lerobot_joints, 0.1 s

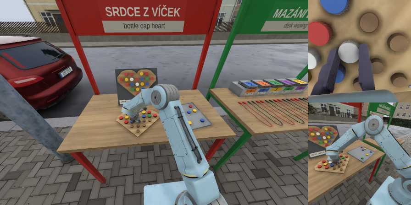R joints -15 48 26 92 -69 61 -82, 591 241 32, 25 -25 -94, -71 -70 0, 30. Torso joints 507. Base. Camera 25 176 657, 78 -8 -62, -10 -100 0
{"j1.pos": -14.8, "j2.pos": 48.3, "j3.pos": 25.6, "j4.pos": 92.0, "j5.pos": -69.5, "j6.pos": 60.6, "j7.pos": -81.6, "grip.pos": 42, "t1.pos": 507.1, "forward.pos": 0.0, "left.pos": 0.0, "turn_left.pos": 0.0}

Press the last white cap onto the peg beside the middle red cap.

{"j1.pos": -14.9, "j2.pos": 48.7, "j3.pos": 25.5, "j4.pos": 91.4, "j5.pos": -69.3, "j6.pos": 61.4, "j7.pos": -82.5, "grip.pos": 57, "t1.pos": 507.4, "forward.pos": -0.1, "left.pos": 0.0, "turn_left.pos": 0.0}
